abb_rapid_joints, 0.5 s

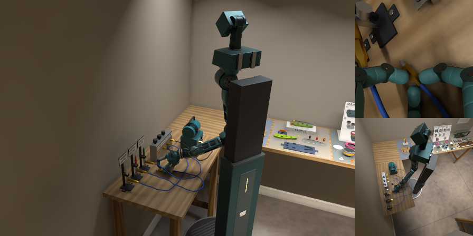R joints -70 -18 88 -132 -13 -45, 234 329 849, 31 55 -77, -38 -67 -63, 17, tips 0 -17 136, 15 9 136, -14 8 136. Torso joints 806. Base. Camera -1116 1014 1930, 78 -46 -43, -50 -86 1
MoveAbsJ [-70.2,-17.7,88.0,-132.1,-12.9,-45.1], vmax, fine, tool0;
g_MoveTo 17.3;
Set_thumb [0.0,-17.0,136.1];
Set_index [14.9,8.6,136.2];
Set_middle [-14.4,8.3,136.3];
Set_torso [805.6];
Set_base [0.0,0.0,0.0];

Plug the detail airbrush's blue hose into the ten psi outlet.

MoveAbsJ [-70.2,-17.3,87.0,-133.9,-13.2,-43.1], vmax, fine, tool0;
g_MoveTo 6.2;
Set_thumb [0.0,-9.3,136.1];
Set_index [12.0,6.4,136.2];
Set_middle [-10.4,6.1,136.1];
